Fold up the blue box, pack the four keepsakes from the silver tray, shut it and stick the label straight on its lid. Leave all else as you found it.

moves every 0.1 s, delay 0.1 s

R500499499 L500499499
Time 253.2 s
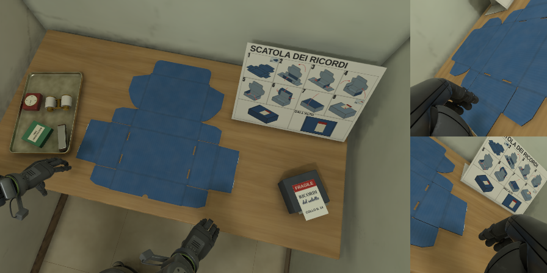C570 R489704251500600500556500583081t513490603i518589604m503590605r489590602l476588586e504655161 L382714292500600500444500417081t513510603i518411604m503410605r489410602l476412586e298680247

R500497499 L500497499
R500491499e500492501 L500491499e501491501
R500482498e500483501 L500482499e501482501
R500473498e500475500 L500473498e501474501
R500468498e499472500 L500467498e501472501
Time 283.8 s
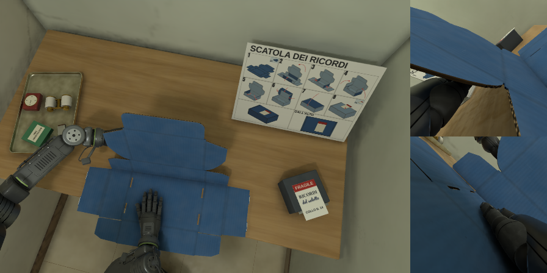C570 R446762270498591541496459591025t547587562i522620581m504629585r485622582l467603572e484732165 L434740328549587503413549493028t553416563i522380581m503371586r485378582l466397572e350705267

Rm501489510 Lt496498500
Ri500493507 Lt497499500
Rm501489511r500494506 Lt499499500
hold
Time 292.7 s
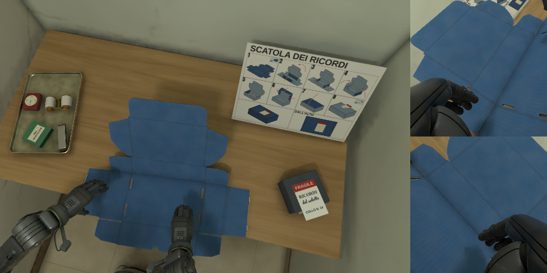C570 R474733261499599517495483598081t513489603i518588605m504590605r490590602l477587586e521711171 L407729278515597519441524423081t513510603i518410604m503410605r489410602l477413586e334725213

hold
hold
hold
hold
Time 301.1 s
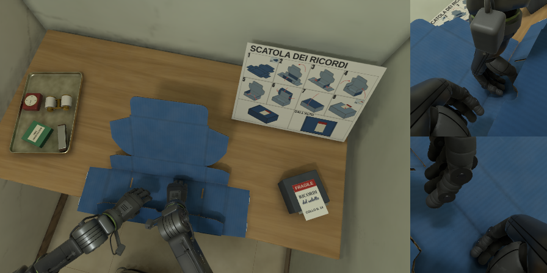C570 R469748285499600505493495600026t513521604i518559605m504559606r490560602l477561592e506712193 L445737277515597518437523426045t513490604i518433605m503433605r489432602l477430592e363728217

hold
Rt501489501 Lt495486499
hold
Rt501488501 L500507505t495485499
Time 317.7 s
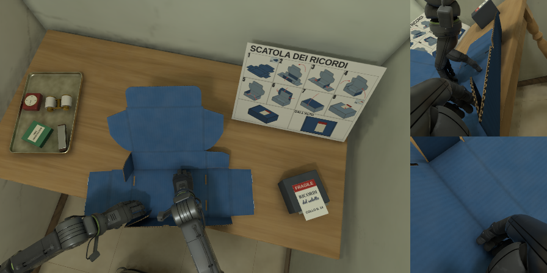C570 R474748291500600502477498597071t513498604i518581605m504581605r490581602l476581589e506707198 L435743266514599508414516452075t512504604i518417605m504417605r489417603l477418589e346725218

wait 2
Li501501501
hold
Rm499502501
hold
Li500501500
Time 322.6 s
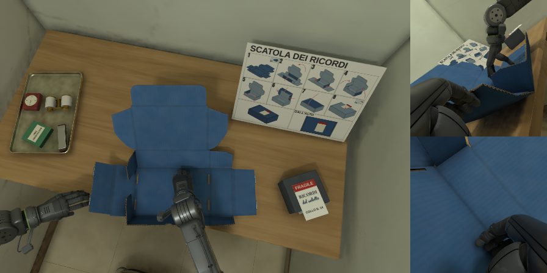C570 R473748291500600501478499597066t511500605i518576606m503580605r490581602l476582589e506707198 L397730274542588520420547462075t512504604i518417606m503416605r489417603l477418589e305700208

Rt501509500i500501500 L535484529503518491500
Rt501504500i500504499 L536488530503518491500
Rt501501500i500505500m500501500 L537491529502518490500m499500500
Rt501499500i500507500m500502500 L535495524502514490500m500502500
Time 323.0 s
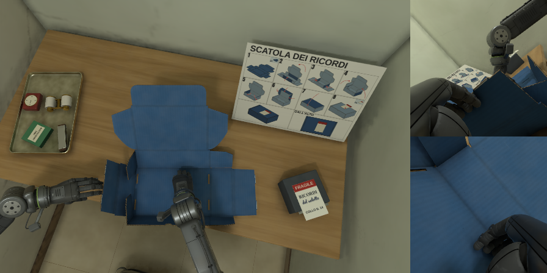C570 R473748291500600501478499597058t512504605i518571606m503577605r490581602l476582589e506707198 L409724283555582513420557481075t512504604i518418606m503415605r489417603l477418589e320709219

Rt501499500i500504500 L533499518502510489500
Rt501498500i500503499m500503500 L530503512502506490500i499499499
L529506509501504491500
Rt501497500 L528509507500502494500i499498499
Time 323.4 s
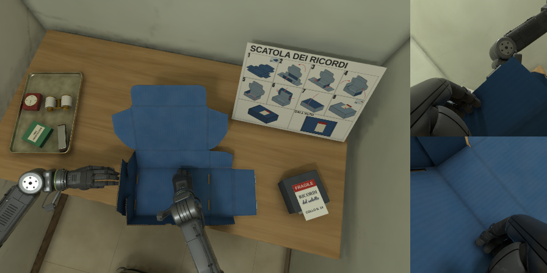C570 R473748291500600501478499597063t512503605i518578606m503578605r490581602l476582589e506707199 L421723291567574505426567494075t512504604i518418606m503416605r489417603l477418589e336714227

Ri500501500 L527513505500501497500
Ri500501500 L525517503
Rt501497500 L521520501
L514515500i501501500
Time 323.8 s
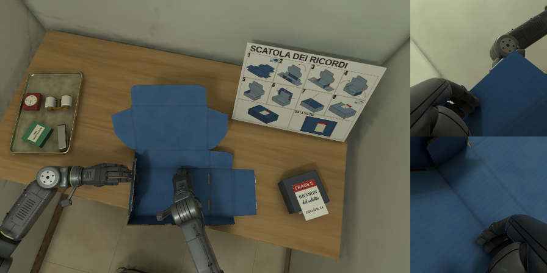C570 R473748291500600501478499597065t512502605i518580605m503579605r490581602l476582589e506707199 L430727293571570503430571496076t512504604i517415605m503417605r489417603l477418589e346716229

Rm500501500 L507509499
Li501501501m500502501
Lm500503501
Lm500504501
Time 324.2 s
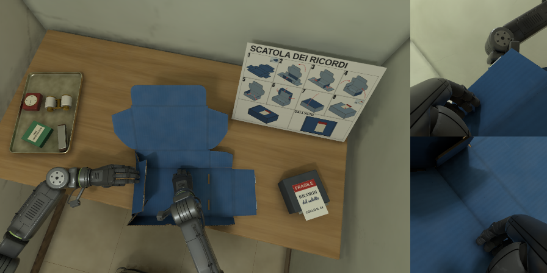C570 R473748291500600501478499597065t512503605i518580605m503580605r490581602l476582589e506707199 L433730293571570504430571496076t512504604i518416605m503414604r489417603l477418589e349717229

hold
L501500500m500504501
hold
Lm501504501
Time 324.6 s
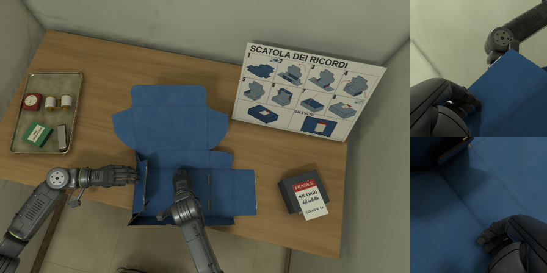C570 R473748291500600501478499597065t512503605i518580605m503580605r490581602l476582589e506707199 L433731293571570504430571496075t512504604i518417606m503416605r489417603l477418589e349717229

Rt501496499
L501501499
L502504499
L504506499m500502500
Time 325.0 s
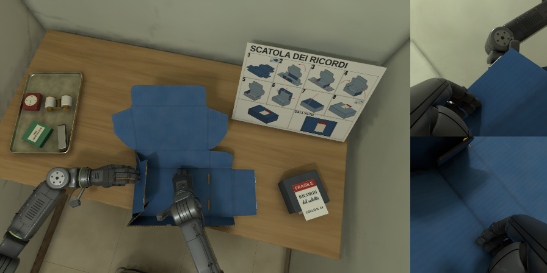C570 R473748291500600501478499597065t512502605i518580605m503580605r490581602l476582589e506707199 L433730293571570504430571496075t512504604i518417606m504418606r489417603l477418589e349717229

L505508500
L505507500
L504505500
hold
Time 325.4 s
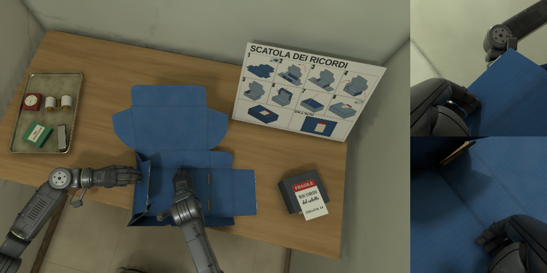C570 R473748291500600501478499597065t512502604i518580605m503580605r490581602l476582589e506707199 L434732293571570504430571496075t512504604i518417606m504416605r489417603l477418589e351718229

L502502499m499504501
hold
hold
hold
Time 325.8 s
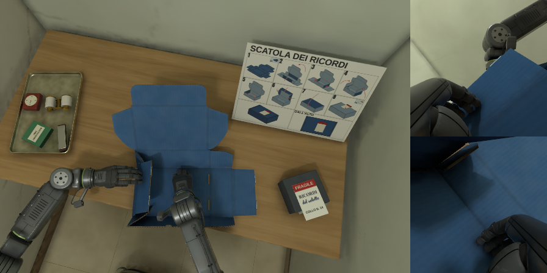C570 R473748291500600501478499597065t512502604i518580605m503580605r490581602l476582589e506707199 L435733293571570504430571496075t512504604i518417606m503416605r489417603l477418589e351718229

R501489496t501496500i500501500m500501500
R501473494t501494500i500503500m500503500r500502500l500502499 Lm500505500
R500456493t501491500i500506500m500506501r500506500l500504498
R499450492t500491499m500508500r500508500l500506497 Lm500499500
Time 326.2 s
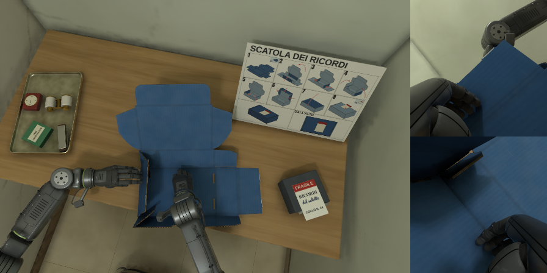C570 R474745291500600501478499597070t512499604i518581605m503581605r490581602l476582589e507707198 L435734293571570504430571496074t512504604i518417606m503419606r489417603l477418589e351718229

R497449491501500501500i500506499 Lm500497500
R495451489503499502500t500497499
R488457483508500504500r500501500
R478466477513500507500r500501500
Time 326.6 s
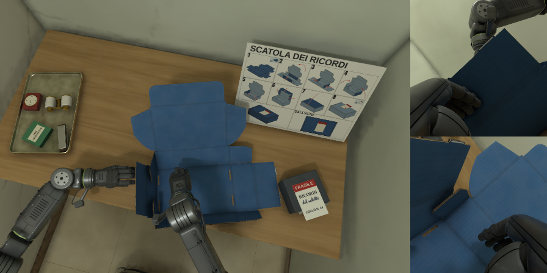C570 R473728288499600503478497597081t512490603i518589604m503589605r490589602l476588586e511702198 L435733293571571504430571496074t512504604i518417606m503418606r489417603l477418589e351718229

R471478473517500510500 Li499499499
R467488471519499511500
R467495471519499512500
R465498470520499512500e497528465
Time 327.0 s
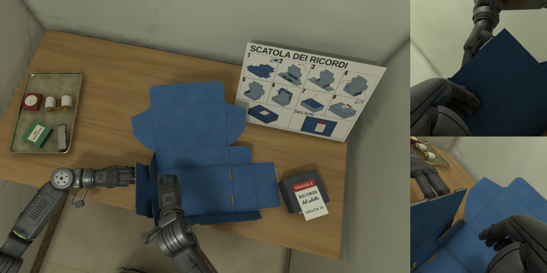C570 R464719281490597521479477595081t512489603i518589604m503589605r490590602l476588586e514707191 L435733293571571504430571496074t512504604i517417605m503418605r489417603l477418589e351718229

R465499471520500512500
R465499471520500512500
R465501472520500512500
R466504474519499511500
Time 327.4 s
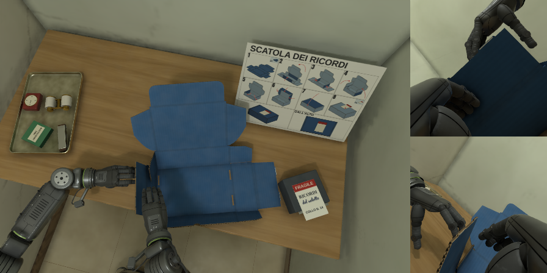C570 R452718271477587543483453587081t513489603i518589604m503589605r490590602l476588586e512717179 L435733293571571504430571496075t512504604i517417605m503418605r489417603l477418589e351718229

R470512481514499508500
R476518490509500505500
R483523498
R489524503 Lm500497499
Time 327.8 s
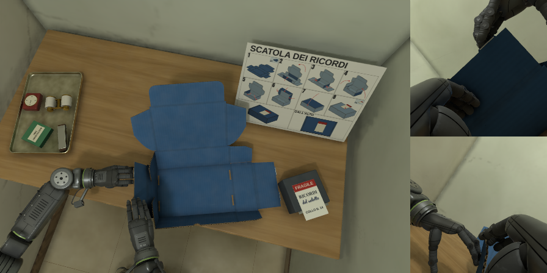C570 R442720265468575558489437577081t513489603i518589604m502593604r490590602l476588586e503727167 L435733293571570504430571496074t512504604i517417605m503419606r489417603l477418589e351718229

R494522507m502494502 Lm500494499
R497519508m502491503 Lm501492499
R498515507m501485505 Lm502491499
Ri499500500m503482505
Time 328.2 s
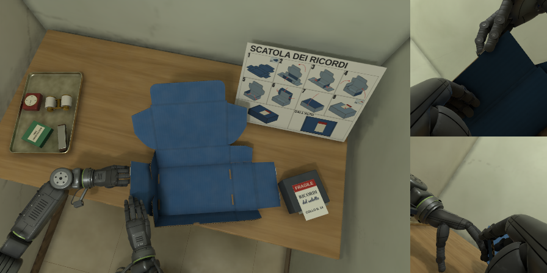C570 R439725267467573560490434575081t513489603i519589604m502602601r490590602l476588586e499730165 L434734293571570504430571495072t512504604i517417605m502422606r489417603l477418589e351718229

Rm503478506 Lm503490498
Ri498499500m503475506 Lm503490498
Rm503472506
Ri497499500m503470506 Lm504489497
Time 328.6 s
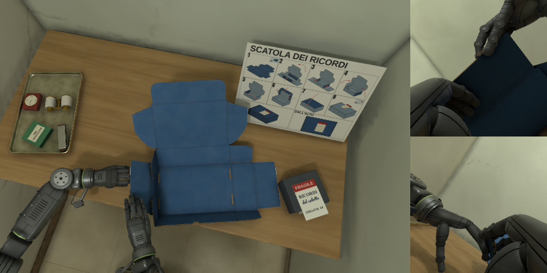C570 R439726268468572561490433574081t513489603i519589604m502602601r490590602l476588586e498730165 L434734293571570504430571495073t512504604i517417605m502420606r489417603l477418589e351718229

Rm503468506
Rm503466505 Lm504489496
Ri498501500m503464505
Rm503463504 Lm503488496
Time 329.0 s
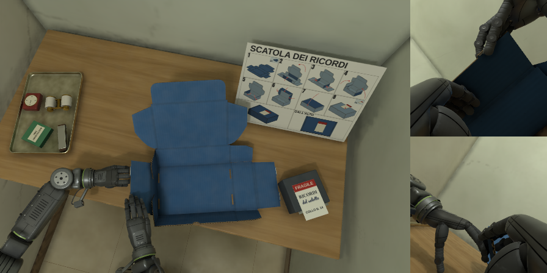C570 R439726268468572562490433573081t513489603i518588604m502600602r490590602l476588586e498731165 L434735293571570503430571495074t512504604i517417605m503420606r489417603l477418589e351718229

Ri498501500m503463503
Rm503464502 Lm502486496
Rm501467500 Lm501488497
Ri501500500
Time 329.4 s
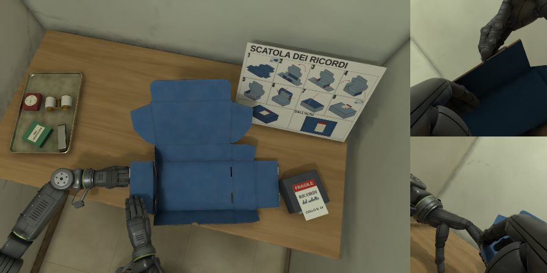C570 R439726268468572561490433574081t513489603i516589604m506588606r490590602l476588586e498731165 L435734293571570504430571495076t512504604i517416605m507416605r489417603l477418589e351718229

Rm499484499
Rm500491499 Lm499497499
Rm499496500 Lm499500500
Rm498500501 Lm499501500
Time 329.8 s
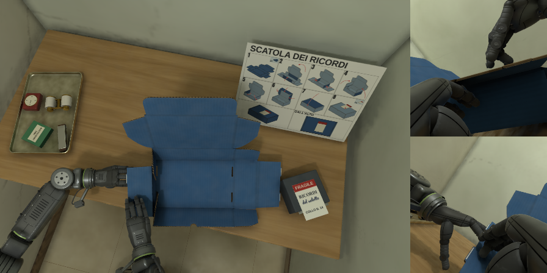C570 R439727268467573559490435575076t513489603i517587605m506568606r490590602l476588586e498730165 L435734293571570504430571496079t512504604i517416605m506410603r489417603l477418589e351718229

Rm498504501 Lm498502500
Rm498507501 Lm498502500
Rm498511501 Lm499502500
Rm497513500 Lm500502501
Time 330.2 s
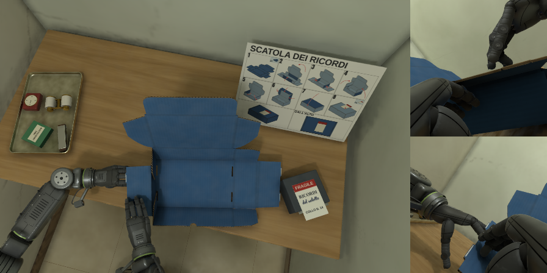C570 R439728268467574559489435575078t513489603i517587605m505572606r490590602l476588586e498730166 L435734293571570504430571496077t512504604i517416605m503413604r489417603l477418589e351718229

Rm497514499 Lm500502501
Rm497512498 Lm501501501
Rm498508499
hold
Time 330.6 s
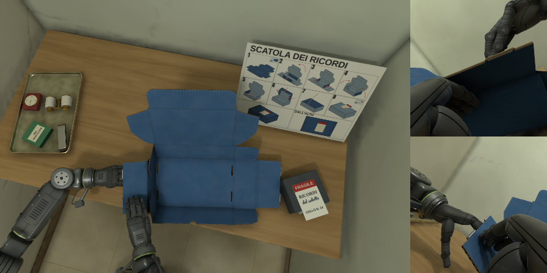C570 R439728268467574559490435576081t513489603i517588605m502589605r490590602l476588586e498730166 L435733293571570504430571496075t512504604i517416605m502417605r489417603l477418589e351718229

R500500499i500501500m501499500 Lm501500500
R500497499m502497500
R500493499
R500490500 Lm502499499
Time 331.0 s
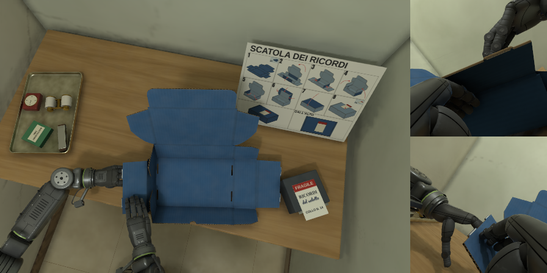C570 R439728268467574559490436576081t513489603i518590604m502591605r490590602l476588586e498730166 L435734293571570504430571496075t512504604i517416605m503417606r489417603l477418589e351718229

R500488499
R500485499
R501482499
R505479501499500499500 L500499499
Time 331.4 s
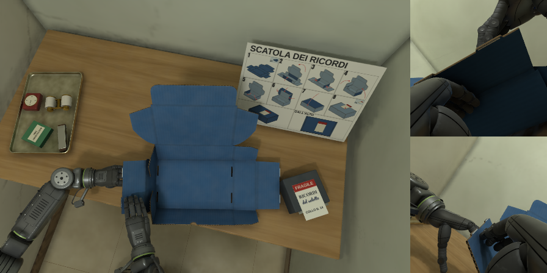C570 R439724268468574558490436576081t513489603i517590604m503590605r490590602l476588586e499729167 L435734293571570504430571496075t512504604i517416605m504417605r489417603l477418589e351718229

R511479502497500498500i501499500 L498499499501500501500m500499500
R522483505495501495500 L493501498500500503500
R531488506493503494500 L488502497500500504500
R537492508492503493500 L484504496500500505500m499499500
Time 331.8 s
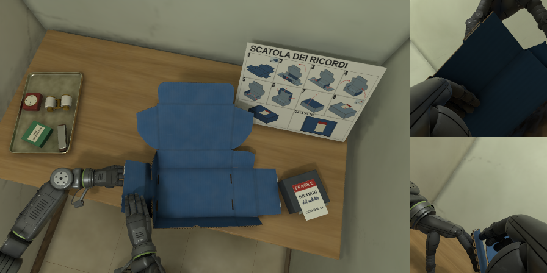C570 R442718269470577556488438578081t513489603i518589604m503590605r490590602l476588586e503726172 L434734293570571504429570496075t512504604i517416605m504417605r489417603l477418589e351718229

R539493508492504492500e528475513 L483503496500500506500
R539494509491503492500 L482504496500500506500
R539494509491503492500 L482503496500500506500
R539494509491503492500 L483504496500500506500
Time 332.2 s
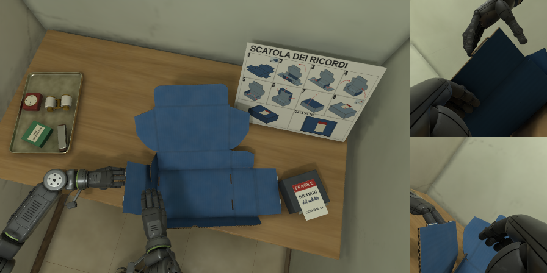C570 R455716272479584550486447584081t513489603i518589604m503590605r490590602l476588586e513718176 L428735292565576504424565496075t512504604i517416605m503416605r489417603l477418589e345717228

R539494509492504492500 L483503495500500507500m500501500
R539494508492504492500 L482504496499500508500
R535495508492503492500 L480504496499500510500e482489502
R523496505 L479505496499499512500
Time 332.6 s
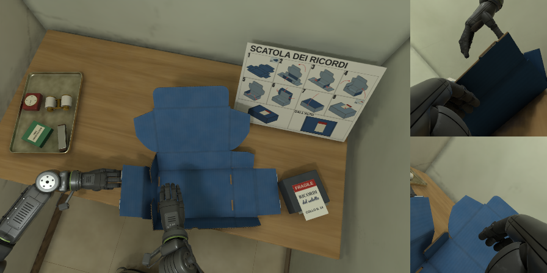C570 R469714275489590541486458589081t513489603i518589604m503590605r490590602l476588586e519710179 L422737291559581504419559495075t512504604i517416605m503417605r489417603l477418589e340716227

R511497502 L479504496499499513500
L478504497499498514500
R500499499500501500500 L478504497499499514500
L479504497499499514500
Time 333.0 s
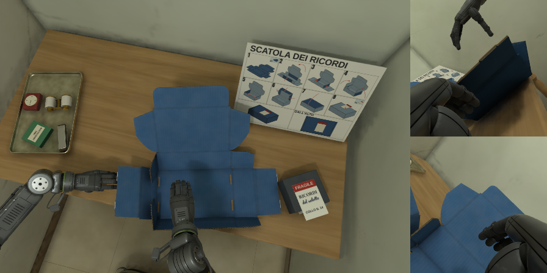C570 R475713276494593537485463591081t513489603i518589604m503590605r490590602l476588586e522707180 L415739290546589503412546493075t512504604i517416605m503417605r489417603l477418589e333711228

L478504496499498513500
L477501495499497511500
L476498494499496509500
L476495494499495507500
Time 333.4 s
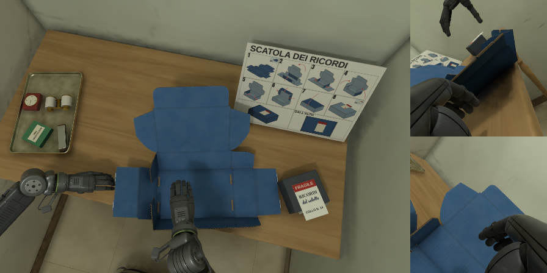C570 R475713277494593537485463592081t513489603i518589604m503590605r490590602l476588586e522707180 L406741289532595503406532491075t512504604i517416605m503417605r489417603l477418589e327707228

L478495495500495506500
L485496497
L493498498
hold
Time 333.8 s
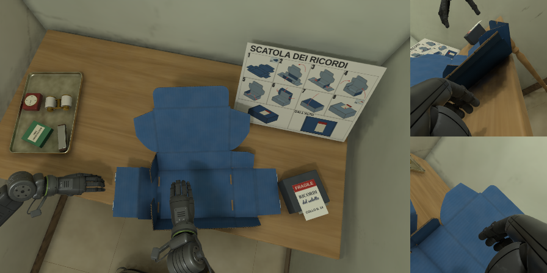C570 R475713276494593537485463592081t513489603i518589604m503590605r490590602l476588586e522707180 L399739287524597504404525485075t512504604i517416605m503417605r489417603l477418589e321704225

hold
hold
hold
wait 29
R513508507493498498500t500504501i500498501m500498500r500499500l500499500 L505500494500495497500
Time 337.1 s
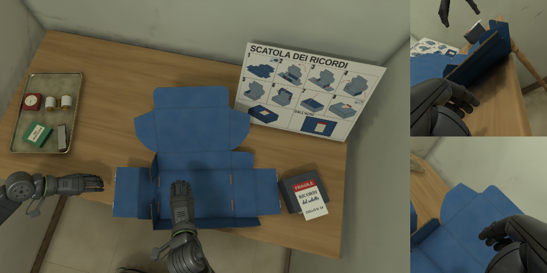C570 R475713277494593537485463592081t513489603i518589604m503590605r490590602l476588586e522707180 L398739287524597504404524485075t512504604i517416605m503417605r489417603l477418589e321704225

R527517516487497497500t500509501i500492501m500494500r500495500l500497502 L511502490501491494500t501506499i501495500m500494500r500494500l499495497
R537523523482496496500t500508501 L516503486502488491500i501494499m500493500r500493500l499494497
R539525524481496497500m500494500r500495500 L518503486503488490500
R537526523482496497500t500504501i500498501m500498501r500495500l501496502 L518502485503488490500
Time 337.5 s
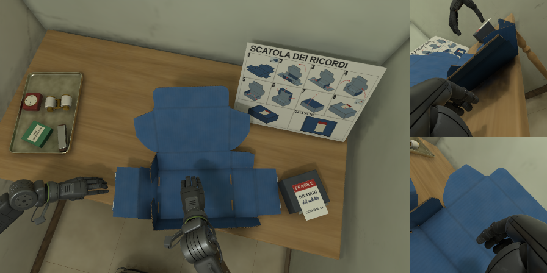C570 R484720282496597522481478596073t513497604i518581605m503585605r490586602l476585587e522703184 L402740284530595508408531476081t513509603i518412605m503412605r489410603l476414587e319705222

R533530521484496497500t500500501i499500500m500497500 L516501486503489491500
R524535518488497497500t500499500 L511501489502492493500i500497499
R515540514492499498500
R506540509 L502500497
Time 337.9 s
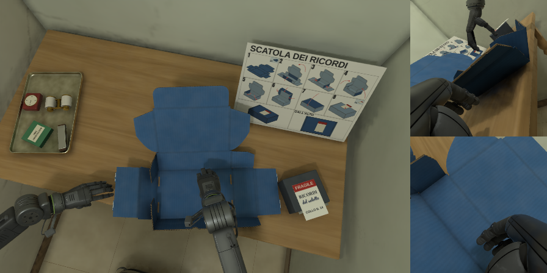C570 R495731289499600503476496597071t513498605i517580605m503581605r490581602l477582589e520699192 L407741281537591515415540466081t513510603i518413605m503410605r489410603l476412586e318708217

R502538505
R500532503501500499500
R500526501
R500521500 L500499499
